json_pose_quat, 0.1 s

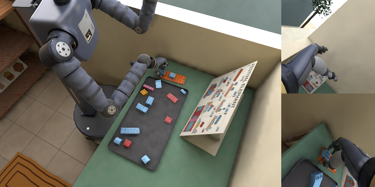R 492 31 816, 42 -11 -90, 24 97 -1, 26, tips 15 18 124, 15 75 125, 7 44 72, -10 41 62, -22 40 56. L 600 9 1360, 30 -95 -1, -95 -30 5, 96, tips 15 12 123, 21 -106 124, 4 -106 125, -13 -107 122, -28 -104 102. Camera 520 -726 1785, -12 51 -85, 99 14 -5
{"right": {"position": [0.492, 0.031, 0.816], "rotation": [0.220, 0.119, 0.968, -0.032], "gripper": 0.026, "thumb": [0.015, 0.018, 0.124], "index": [0.015, 0.075, 0.125], "middle": [0.007, 0.044, 0.072], "ring": [-0.010, 0.041, 0.062], "little": [-0.022, 0.040, 0.056]}, "left": {"position": [0.600, 0.009, 1.360], "rotation": [0.430, 0.582, -0.407, 0.557], "gripper": 0.096, "thumb": [0.015, 0.012, 0.123], "index": [0.021, -0.106, 0.124], "middle": [0.004, -0.106, 0.125], "ring": [-0.013, -0.107, 0.122], "little": [-0.028, -0.104, 0.102]}}

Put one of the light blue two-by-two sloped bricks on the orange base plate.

{"right": {"position": [0.489, 0.023, 0.833], "rotation": [0.219, 0.113, 0.969, -0.029], "gripper": 0.024, "thumb": [0.015, 0.020, 0.124], "index": [0.015, 0.074, 0.125], "middle": [0.007, 0.044, 0.073], "ring": [-0.010, 0.041, 0.064], "little": [-0.021, 0.039, 0.058]}}
